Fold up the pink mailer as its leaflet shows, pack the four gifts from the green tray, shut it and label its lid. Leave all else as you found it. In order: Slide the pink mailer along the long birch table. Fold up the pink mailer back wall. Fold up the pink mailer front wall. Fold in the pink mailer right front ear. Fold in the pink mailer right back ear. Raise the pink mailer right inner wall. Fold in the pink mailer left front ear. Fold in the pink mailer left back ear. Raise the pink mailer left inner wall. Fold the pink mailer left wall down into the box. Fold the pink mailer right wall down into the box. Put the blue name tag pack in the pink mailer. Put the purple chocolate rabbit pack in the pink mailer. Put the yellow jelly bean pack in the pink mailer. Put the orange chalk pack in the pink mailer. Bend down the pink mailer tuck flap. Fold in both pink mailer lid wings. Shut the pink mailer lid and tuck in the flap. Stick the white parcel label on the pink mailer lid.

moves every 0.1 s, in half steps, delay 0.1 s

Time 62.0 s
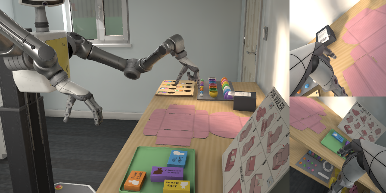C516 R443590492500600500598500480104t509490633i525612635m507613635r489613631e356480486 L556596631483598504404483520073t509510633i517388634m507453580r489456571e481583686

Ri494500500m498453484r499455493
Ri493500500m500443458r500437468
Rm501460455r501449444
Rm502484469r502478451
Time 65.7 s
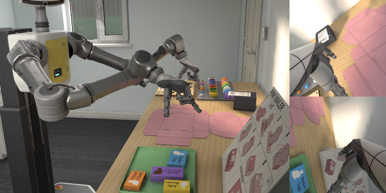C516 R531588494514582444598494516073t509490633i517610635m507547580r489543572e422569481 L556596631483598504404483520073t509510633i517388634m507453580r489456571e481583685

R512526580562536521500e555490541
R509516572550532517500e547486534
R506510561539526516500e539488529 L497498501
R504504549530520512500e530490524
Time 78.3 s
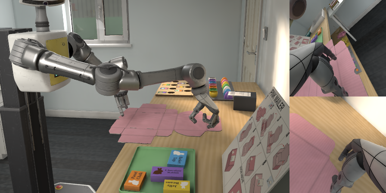C516 R558620539468594507593533482029t515519622i516581624m507547581r489543571e461564532 L469617587520598497511501599066t510505634i516393635m507453580r489456572e460610688

L494550494e472524509
R496500500 L497546501
L499540502
L500536500
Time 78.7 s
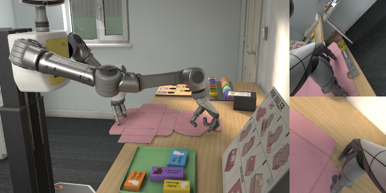C516 R558622539469595506593532481029t515519622i516581624m507547581r489543571e461565531 L468627585520598496514501599066t510505634i516393635m507453580r489456572e455615690

R493498501 L500532500
R479500504 L500522500i501500500
R461500508 L499512502
R450500511t500501501e472528445 Li501501501
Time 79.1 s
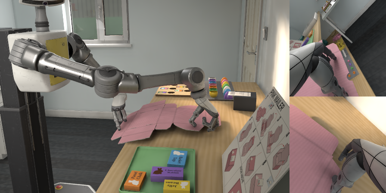C516 R556622539469595506593532481029t515519622i516581624m507547581r489543571e460566529 L468632585520598496514501599067t509506633i516392635m507453580r489456572e453616691

R451498509 L499498502i501501501
R468498507 L500480500t500498501
L505460499499500497500
R496500502t500499500 L514446499498500492500t500494501i499502500m500500499r500500499
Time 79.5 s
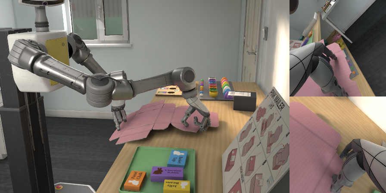C516 R548622541469595506593531481028t515521622i516583624m507547581r489543571e454571519 L468630585520598496515501599066t509506634i518393636m507453580r489456572e455615690

R497500501 L525444496497500482500t500487501i499511502m500500497r500500497
L539452492492500466500t501478501i500520503m500500496r500500497
L554466487489500450500t499506499i499496499m500500501r500500501
L565482487489500443500
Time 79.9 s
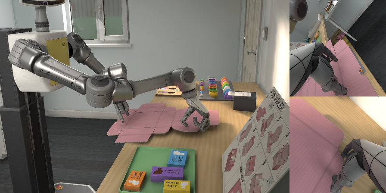C516 R548623541469595506593532481028t515520622i516582624m507547581r489543571e454571519 L474621584532594493515502599047t511492635i517404638m507453578r489456569e458612689

L568494486489500443500
L564506488489500447500i500496499
L554516490490500453500
L533528494493500468500
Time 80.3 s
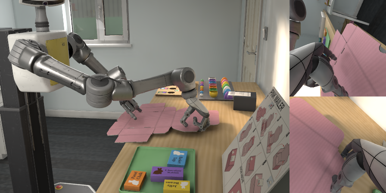C516 R548622541469595506593532481028t515520622i516582624m507547581r489543571e454571519 L489618581565575487516504599065t510505634i516393636m507453580r489456571e456613691

L514538496
L503538499
L499530502
L497524501
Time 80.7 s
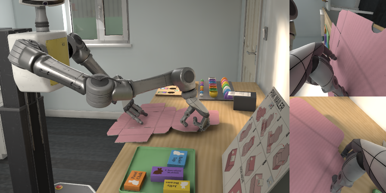C516 R548622541469595506593532481028t515520622i516582624m507547581r489543571e454571519 L494625580575565485517504599066t509505634i516393636m507453580r489456571e450618693

L497524501500500500500
L498526503
Ri500500499 L498524503i502499500
Li504499500
